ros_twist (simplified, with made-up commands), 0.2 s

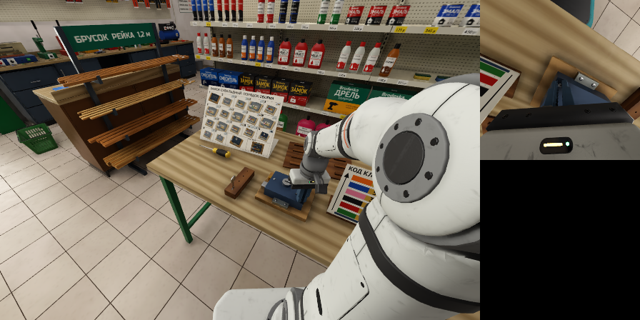R 389 -77 72, 0 0 -100, 0 100 0, 7. Base. Camera 9 148 563, 77 -2 -64, -3 -100 0

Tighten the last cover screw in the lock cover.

twist: {linear: {x: 0.000, y: 0.000, z: 0.000}, angular: {x: 0.00, y: 0.00, z: 0.02}}
gripper: {position: 0.000}
cmd_vel: {linear: {x: 0.000, y: 0.000}, angular: {z: 0.00}}
